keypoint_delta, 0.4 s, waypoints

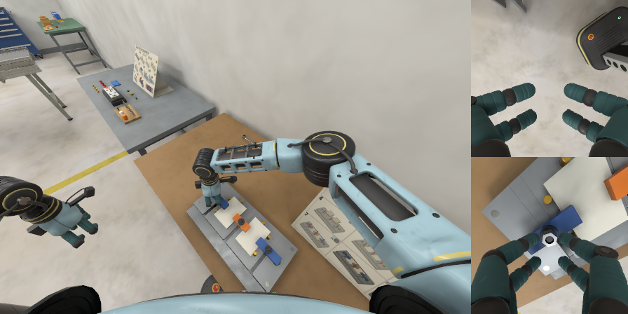R -84 583 283, 0 100 0, 15 0 -99, 23, tips 18 -20 131, 19 20 131, -19 20 131, -19 -20 131. L -448 507 142, -1 100 0, 82 1 -58, 29, tips 19 23 109, 19 -23 109, -19 -23 109, -19 23 109. Base. Head 0 50. Camera 668, 0 76 64, 100 0 0

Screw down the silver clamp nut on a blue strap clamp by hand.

R508500487475499476528499521t500500500i500500500m500500500r500500500 L500500500504500498497500503t500501500i500499500m500500500r500500499 B500500500
